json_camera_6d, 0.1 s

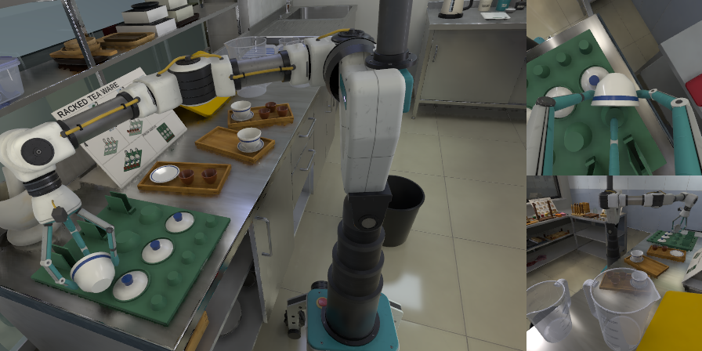R -380 207 717, 25 88 40, -96 28 -3, 73, tips 0 -46 199, 42 27 200, -28 16 198. Base. Camera 1475, -9 -80 -59
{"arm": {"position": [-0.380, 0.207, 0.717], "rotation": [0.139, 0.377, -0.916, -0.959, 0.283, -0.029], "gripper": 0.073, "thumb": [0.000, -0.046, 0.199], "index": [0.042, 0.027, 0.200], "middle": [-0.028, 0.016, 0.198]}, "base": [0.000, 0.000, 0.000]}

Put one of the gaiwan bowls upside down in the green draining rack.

{"arm": {"position": [-0.391, 0.199, 0.726], "rotation": [0.160, 0.455, -0.876, -0.970, 0.236, -0.054], "gripper": 0.058, "thumb": [0.000, -0.036, 0.198], "index": [0.031, 0.013, 0.198], "middle": [-0.028, 0.016, 0.198]}, "base": [0.000, 0.000, 0.000]}
